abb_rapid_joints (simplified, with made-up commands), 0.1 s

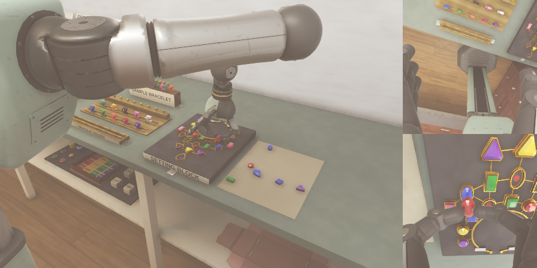R joints 97 61 -111 109 -72 0 54, 478 -329 67, 1 6 -100, 12 99 6, 10, tips 0 -16 129, 23 91 139, 0 12 131, -23 91 138. L joints 152 5 -140 73 -84 69 -139, 541 141 495, 0 0 -100, 0 -100 0, 126, tips 0 76 145, 23 -74 147, 0 -74 147, -23 -74 147. Torso joints 729. Base. Camera -313 -558 589, 80 29 -53, 33 -94 -1
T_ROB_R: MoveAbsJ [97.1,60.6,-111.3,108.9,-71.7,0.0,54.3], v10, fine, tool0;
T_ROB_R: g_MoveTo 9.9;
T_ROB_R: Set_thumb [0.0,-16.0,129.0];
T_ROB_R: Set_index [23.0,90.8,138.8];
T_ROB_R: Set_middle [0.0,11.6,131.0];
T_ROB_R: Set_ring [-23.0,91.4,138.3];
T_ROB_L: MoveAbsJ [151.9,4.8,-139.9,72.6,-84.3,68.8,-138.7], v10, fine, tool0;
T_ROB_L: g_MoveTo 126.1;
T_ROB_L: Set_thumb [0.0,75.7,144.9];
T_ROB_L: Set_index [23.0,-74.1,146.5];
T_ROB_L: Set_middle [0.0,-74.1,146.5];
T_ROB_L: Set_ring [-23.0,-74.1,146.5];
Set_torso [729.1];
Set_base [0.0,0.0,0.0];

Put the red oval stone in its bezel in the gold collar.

T_ROB_R: MoveAbsJ [95.2,55.4,-110.1,111.6,-71.1,-2.0,65.5], v400, fine, tool0;
T_ROB_R: g_MoveTo 0.0;
T_ROB_R: Set_thumb [0.0,-14.7,127.9];
T_ROB_R: Set_index [23.0,92.6,136.8];
T_ROB_R: Set_middle [0.0,8.3,128.5];
T_ROB_R: Set_ring [-23.0,94.6,135.8];
T_ROB_L: MoveAbsJ [152.0,4.6,-140.1,72.4,-84.4,69.1,-138.9], v10, fine, tool0;
Set_torso [728.2];
